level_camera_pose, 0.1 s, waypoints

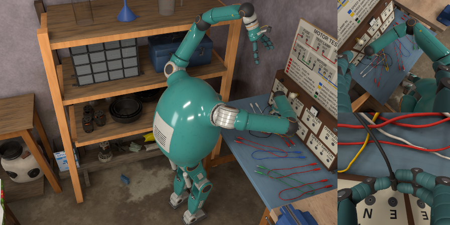R 717 1299 1425, 25 95 21, -58 -3 82, 6, tips 0 -12 129, 12 10 130, -12 12 131. L 471 738 1283, 47 85 -24, -60 11 -79, 126, tips 0 75 145, 12 -74 147, -12 -74 147. Base. Camera 1350, 0 66 75, 100 0 0
R679825606525595521442497582006t500500500i500500500m500500500 L618684571547585476440511421126t500500500i500500500m500500500 B500500500

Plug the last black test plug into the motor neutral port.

R681822599544590493473521594000t500513493i500488492m500487492
